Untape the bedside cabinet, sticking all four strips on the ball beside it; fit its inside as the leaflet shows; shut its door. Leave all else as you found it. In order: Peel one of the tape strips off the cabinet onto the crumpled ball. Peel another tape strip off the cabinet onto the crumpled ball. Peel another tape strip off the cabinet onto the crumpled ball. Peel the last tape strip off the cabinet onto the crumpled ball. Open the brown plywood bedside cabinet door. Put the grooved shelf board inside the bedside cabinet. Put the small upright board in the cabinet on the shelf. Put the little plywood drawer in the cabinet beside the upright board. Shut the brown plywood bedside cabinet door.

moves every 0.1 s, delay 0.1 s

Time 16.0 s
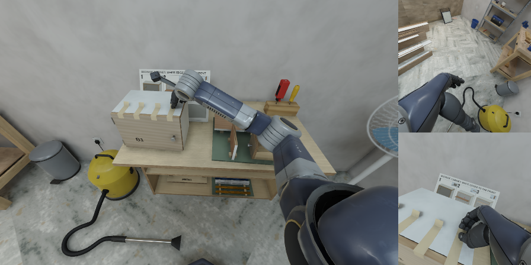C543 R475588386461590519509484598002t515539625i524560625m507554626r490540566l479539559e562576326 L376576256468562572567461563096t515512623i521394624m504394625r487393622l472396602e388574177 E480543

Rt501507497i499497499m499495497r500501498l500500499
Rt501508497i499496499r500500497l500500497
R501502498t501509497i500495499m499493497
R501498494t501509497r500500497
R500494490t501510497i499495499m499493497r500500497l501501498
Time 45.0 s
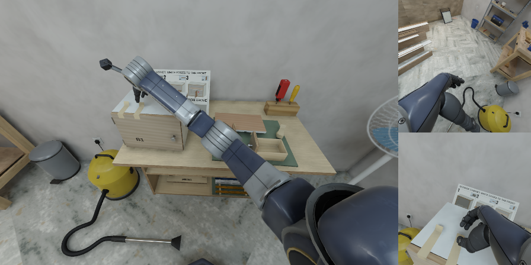C543 R439582389461590518510484598021t515529625i523565625m506565625r490540566l479539559e519576321 L376576256468562572567461563096t515512623i521394624m504394625r487393622l472396602e388574177 E480543

R503518501e505508500
R502509500
R502503499
Rt498499500
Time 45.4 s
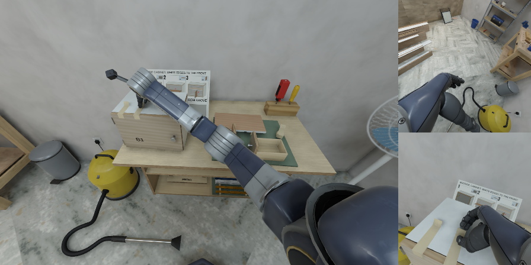C543 R440588390460590519510484598020t517530625i523565625m506565625r490540566l479539559e521581321 L376576256468562572567461563096t515512623i521394624m504394625r487393622l472396602e388574177 E480543

R501503500t498505500i500497501m500496500
Rm500495500
Ri500496500m500495500
R501503501500500499500t499505500i500493500m500495500
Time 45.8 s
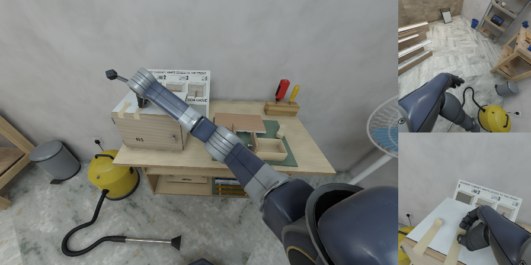C543 R440588390460590518510484598012t517534625i523562626m506561625r490540566l479539559e521581321 L376576257468562572567461563096t515512623i521394624m504394625r487393622l472396602e388574177 E480543

Rt498505500m500495500
R502502500t498505500i500494500m500495500
Rt498505500i500498500m500494500
Rt499505499i500499499m500494499
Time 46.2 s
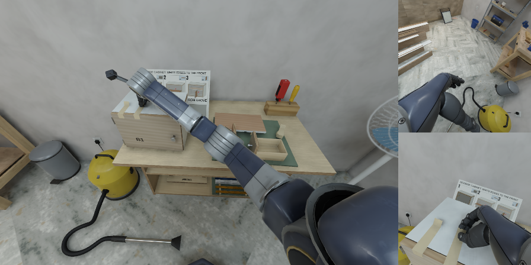C543 R440588390461590519509484598003t516539625i524557626m507556626r490540566l479539559e521580321 L376576257468562572567461563096t515512623i521394624m504394625r487393622l472396602e388574177 E480543

Rt499503499i500497499m500499499
R501502499499500500500t500509497i499493498m499497498r500500499l500500499
R501502499t501514494i498490497m499495497r500500497l500500497
Rt501518493i498489496m499493497
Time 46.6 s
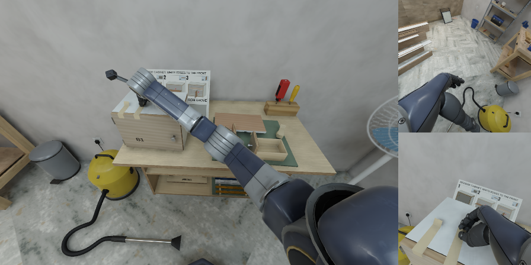C543 R440588390461590518509484598000t516541624i524556626m506554625r490540565l479539558e521580321 L376576256468562572567461563096t515512623i521394624m504394625r487393622l472396602e388574177 E480543

R502501498t501517493i498489496r500500497l501501497
R501497495r500500497l501501498
R501493491l501501498
R500491488t500514494r500500497l500500498
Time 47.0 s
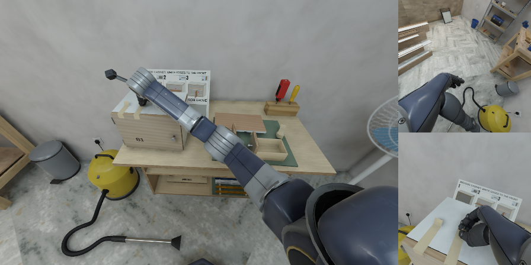C543 R440587388461590518510484598000t516544623i525555626m506554625r490540561l479540555e521580320 L376576256468562572567461563096t515512623i521394624m504394625r487393622l472396602e388574177 E480543

R500492488
R500492488m499493496r500501497l500500498
R501491489
R501489489
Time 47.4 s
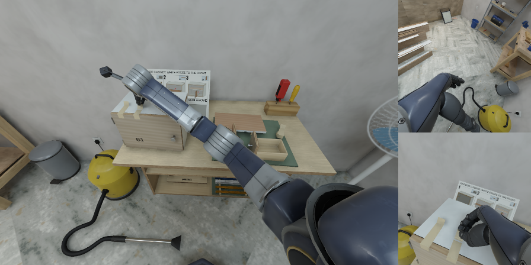C543 R439584384461590518509484598000t515543624i524553625m506554624r490541558l479540553e521580320 L376576256468562572567461563096t515512623i521394624m504394625r487393622l472396602e389574177 E480543

R501485490t502512496i498494498m500494498r499501498l500501498
R502482488t502510497i498495498m500495498
R503481486
R503487490r500502499
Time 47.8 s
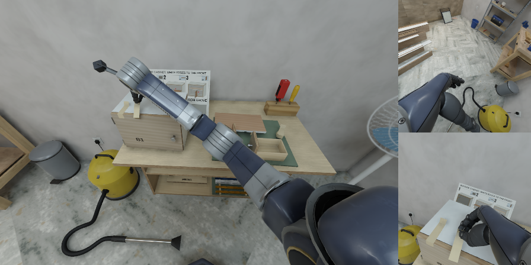C543 R439578380461590518509484598000t515542624i523553625m506554625r490542556l478541551e520578321 L376576256468562572567461563096t515512623i521394624m504394625r487393622l472396602e388574177 E480543

hold
hold
hold
hold
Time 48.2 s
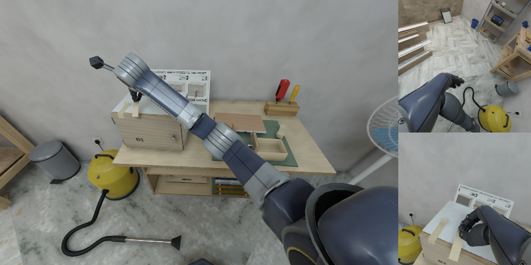C543 R440576378461590518509485598000t515543624i523553625m506554625r490543556l478541551e520577321 L376576256468562572567461563096t515512623i521394624m504394625r487393622l472396602e388574177 E480543

R523499494
R544499489500500501500e533519506
R554499488499501502500t501511496e539521505
R555499488t502513495i499493497m500494497e537520502
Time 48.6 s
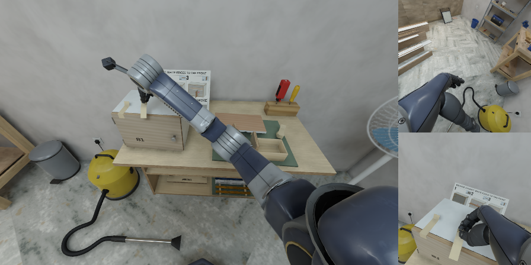C543 R454576375460590518510485598000t515543624i523553625m506554625r490543556l478541551e531584323 L376576256469562572567461563096t515512623i521394624m504394625r487393622l472396602e388574177 E480543

R553500487499500501500t502514494m500493497e535519499
R552500487498500501500t502515494i498492497
R553499487498500501500i498492497
R553499488499500501500
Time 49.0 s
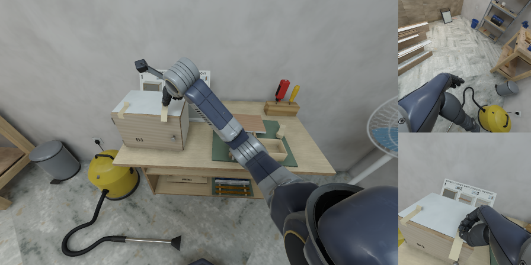C543 R473576370458589517511487598000t515543624i523553625m506554625r490543556l478541551e542590322 L376576256469562572567461563096t515512623i521394624m504394625r487393622l472396602e388574177 E480543

R553501490499501501500
R553503493498502501500e532513491
R553506497497502501500
R552508501497502500500t502512495i498493497m499494497
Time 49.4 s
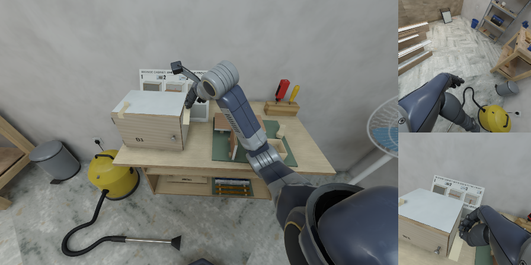C543 R496576367457589516513488598000t515543624i524553625m506554625r490543556l478541551e556597318 L376576256469562572567461563096t515512623i521394624m504394625r487393622l472396602e388574177 E480543

R551511505497502500500t501510496i499494497l500501500
R550513507497503500500i499494498m500495498
R550513509496504500500
R550513510496504500500t502512496i498494498m500494497e522508485
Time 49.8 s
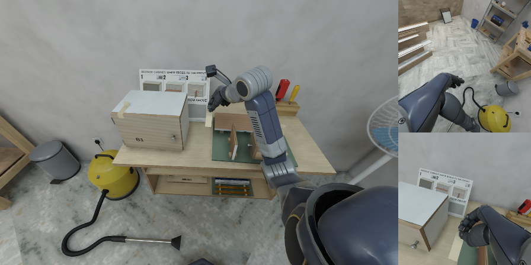C543 R517582369457589514517493598000t515543624i524553625m506554625r490543556l478542551e567604312 L376576256468562572567461563096t515512623i521394624m504394625r487393622l472396602e388574177 E480543

R550514510497503500500t502511496m499495497e522507484
R550514509497503500500t501510496
R550513509497504501500t502511496
R550513509497504500500t502513495i499493497m500494497
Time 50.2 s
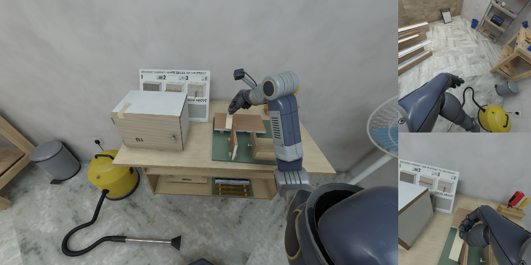C543 R539588374457590511522498598000t515542624i523553625m506554625r490543556l478542551e575607305 L376576256468562572567461563096t515512623i521394624m504394625r487393622l472396602e388574177 E480543

R550514509497504500500t502514494
R549514509497504500500t502515494i499492497m500493497
R549514509497504500500e515497492
R550513509497503500500i498492497e516495494
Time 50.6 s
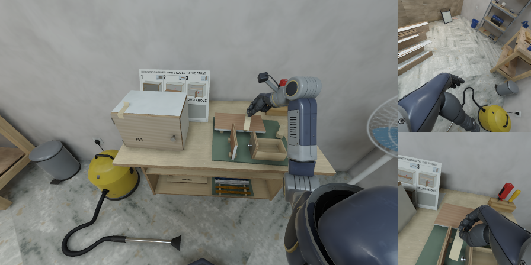C543 R560594378457590509527503596000t516543624i524553625m507554625r490543556l478542551e581609300 L376576256468562572567461563096t515512623i521394624m504394625r487393622l472396602e388574177 E480543

R550513509497503500500e514494496
R549514509497504500500e513493497
R549513509497504500500
R549513509497504500500
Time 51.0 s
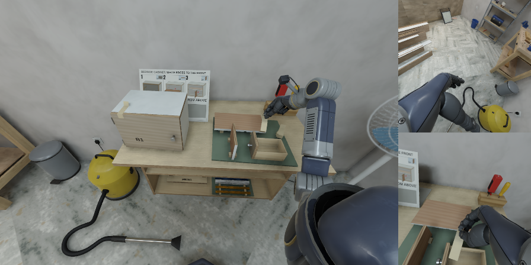C543 R582600382457590506532509594000t516543624i524553625m507554625r490543556l478542551e587606298 L375575257468562572567461563096t515512623i521394624m504394625r487393622l472396602e388574177 E480543

R549513509497504500500
R549514509497504500500
R549513509497504500500
R548513509497504500500
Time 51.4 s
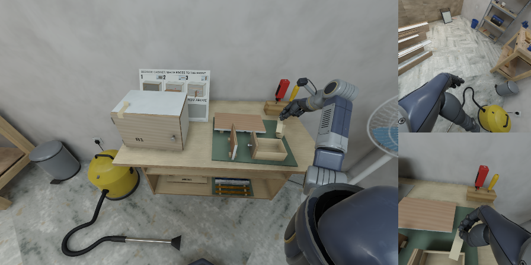C543 R606607387456590503537515592000t516543624i524553625m507554625r490543556l478542551e594597300 L375575257468562572567461563096t515512623i521394624m504394625r487393622l472396602e388574177 E480543

R542512512499504499500
R534511514500504499500
R521507510
R509502505
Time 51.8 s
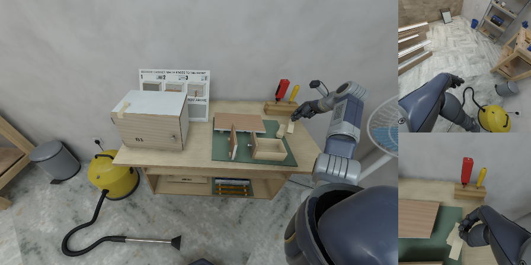C543 R621612392456590504541516590000t516543624i524553625m507554625r490543556l478542551e597588303 L375575257468562572567461563096t515512623i521394624m504394625r487393622l472396602e387574177 E480543

R502499502t502512495i498493497m499494497
R500499500t502510497i498494498m499495498
hold
hold
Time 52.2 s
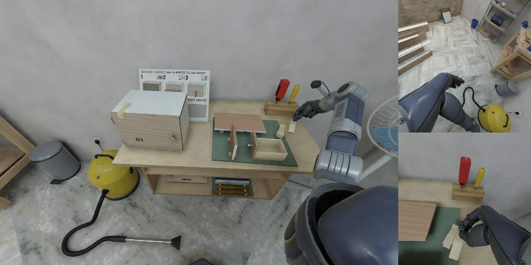C543 R622612393457590504542516590000t516542624i523553625m506554625r490543556l478542551e597587304 L375575257468562572567461563096t515512623i521394624m504394625r487393622l472396602e388574177 E480543

hold
hold
R498499499
hold
hold
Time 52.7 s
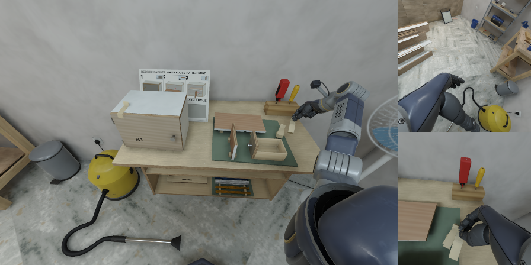C543 R621612393457590504542516590000t516542624i523553626m506554625r490543556l478542551e597587304 L375575257468562572567461563096t515512623i521394624m504394625r487393622l472396602e388574177 E480543

hold
R492509503
R485519508500501500500
R484523510
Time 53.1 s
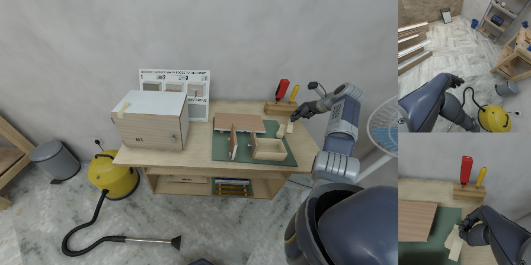C543 R618617395457590504542516589000t516542624i523553626m506554625r490543556l478542551e595590304 L375575257468562572567461563096t515512623i521394624m504394625r487393622l472396602e387574177 E480543

R490520510
R497517510
R502513509t501508497i499496498m500496498
Rt500503499i500499499m500499499
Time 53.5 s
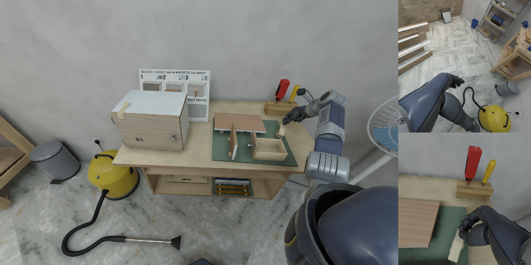C543 R616625400457590504542516589000t516542624i523553626m506554625r490543556l478542551e592590306 L375575256468562572567461563096t515512623i521394624m504394625r487393622l472396602e388574177 E480543

R501500500501500499500t500499500i500501500m500501500
R500499497505501494500t500498500i500502500m500502500
R499499496510501489500t500496500i500503500m500503500e499532479
R497499496512501488500t500496500i500504500m500504500
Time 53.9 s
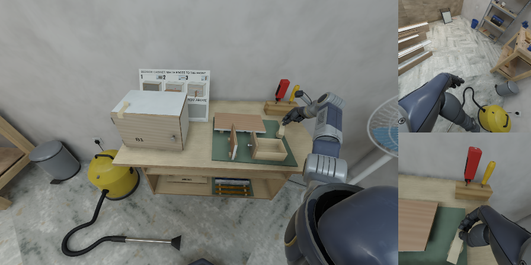C543 R616625400462592509544509589000t515541624i523555626m506556625r490543556l478542551e592592305 L375575256468562572567461563096t515512623i521394624m504394625r487393622l472396602e388574177 E480543

R497499496512501488500t500487500i500511500m500512500r500498504l501498503
R497501496511501487500t500483500i500515500m500516500r500499503l501497504
R497501496511501487500i500513500m500512500r500498507l500498504
R497500496512501487500r500499504
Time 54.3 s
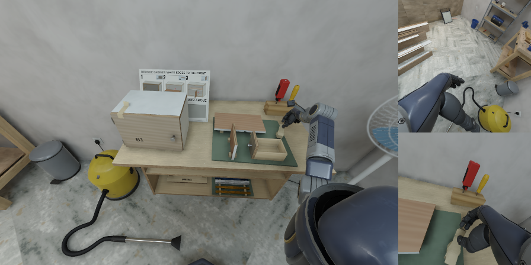C543 R616625399483595528544482588030t515525624i523570625m506571625r490542560l478540554e588609293 L375576257468562572567461563096t515512623i521394624m504394625r487393622l472396602e388574177 E480543

R497500496512501488500r500500504l500500502
R498501496512501488500r500500502
R498501496512501488500r500500502l501500502
R497502497510501489500r500500502
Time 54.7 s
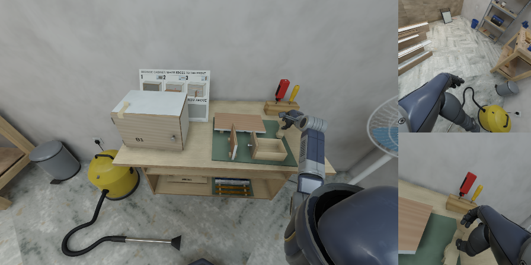C543 R616626399501589545540458582035t515522624i524572625m506572625r490541564l478540556e582619285 L375576257468562572567461563096t515512623i521394624m504394625r487393622l472396602e388574177 E480543

R497504497507501492500r500500502l500500502
R498507497504500496500l500500502
R500509497r500499501
R500506498
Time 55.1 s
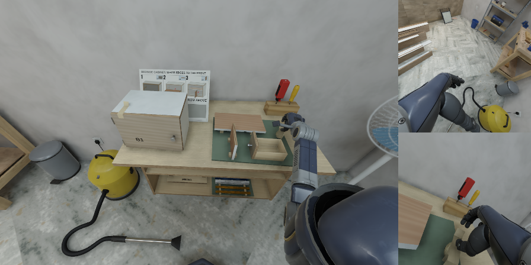C543 R615628398508585551537450578035t515522624i524572625m506572625r490541566l478540559e579623281 L375576257468562572567461563096t515512623i521394624m504394625r487393622l472396602e388574177 E480543

hold
Rt500498500
hold
Rt499497501
hold
R500498499
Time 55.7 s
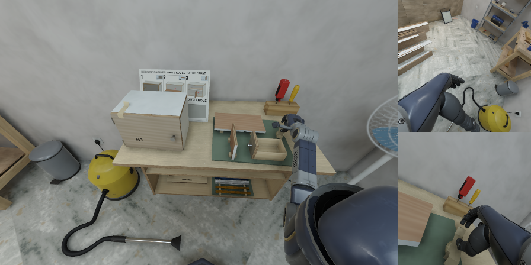C543 R615629398508586551537450578034t515523624i524572625m506572625r490540566l478540559e579623281 L375576257468562572567461563096t515512623i521394624m504394625r487393622l472396602e388574177 E480543

R499487499t500496501
R495474500t500503500i500495500m500496500
R480467500500500500500t500507500m500495500
R464470500499500501500i500495500m500495500
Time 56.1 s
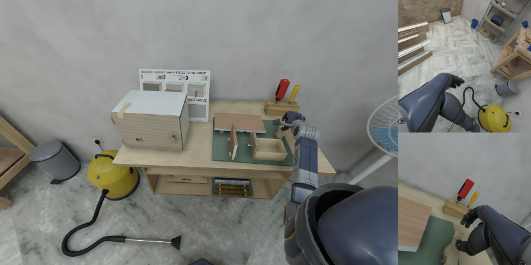C543 R613621398508586551537450578033t515522625i524570626m506570625r490540566l478540559e579622283 L375575257468562572567461563096t515512623i521394624m504394625r487393622l472396602e388574177 E480543

R456472500498499502500t500504499i500499500m500499500e495498509
R453474499498499502500t501508498i500496499m500496499r500500499l501500499e496497510
R452476498498498503500t500503499i500498500m500499500r499500500l501499501
R451479497498496504500t501506499i500496499m500497499r500500499l500500499
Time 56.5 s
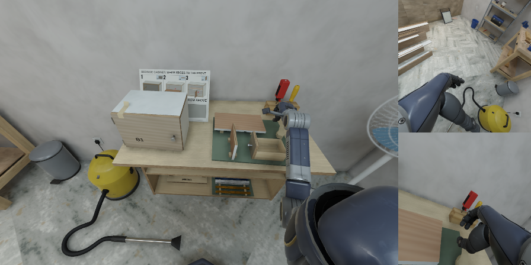C543 R596611398506587549537452580023t515529624i524567625m506567625r490540566l479540559e577621286 L376576257468562572567461563096t515512623i521394624m504394625r487393622l472396602e388574177 E480543

R451481495497495504500t501508498i499496499m500496499r500500497l500500497
R450483494496494505500t500497501i500501500m500500501r500500501l500500501
R450484493496494505500r500500501
R450484493497494505500i501503501m500503501l500500502
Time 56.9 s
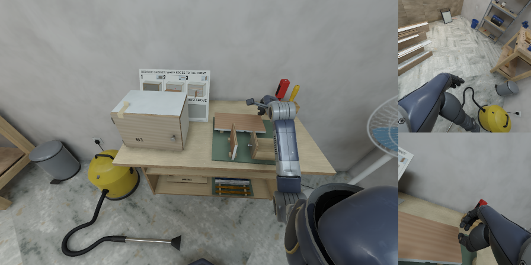C543 R574603396497589545535458584012t516536623i523563624m506563624r490540564l479539557e573619292 L375575257468562572567461563096t515512623i521394624m504394625r487393622l472396602e388574177 E480543

R449485493497494506500m500501500e494491516
R449484494496494506500
R450484494496493505500t500499500
R450484493496493505500
